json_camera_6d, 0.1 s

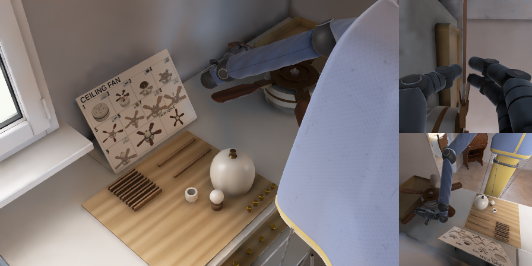R 198 -335 1987, 59 -47 65, 7 -78 -62, 8, tips 0 -17 175, 15 14 178, -15 14 178. Base. Camera 1996, -3 -75 -66
{"arm": {"position": [0.198, -0.335, 1.987], "rotation": [-0.802, -0.415, 0.430, 0.067, -0.778, -0.625], "gripper": 0.008, "thumb": [0.000, -0.017, 0.175], "index": [0.015, 0.014, 0.178], "middle": [-0.015, 0.014, 0.178]}, "base": [0.000, 0.000, 0.000]}

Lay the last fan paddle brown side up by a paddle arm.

{"arm": {"position": [0.186, -0.327, 1.974], "rotation": [-0.802, -0.414, 0.430, 0.066, -0.778, -0.625], "gripper": 0.008, "thumb": [0.000, -0.017, 0.175], "index": [0.015, 0.014, 0.178], "middle": [-0.015, 0.014, 0.178]}, "base": [0.000, 0.000, 0.000]}
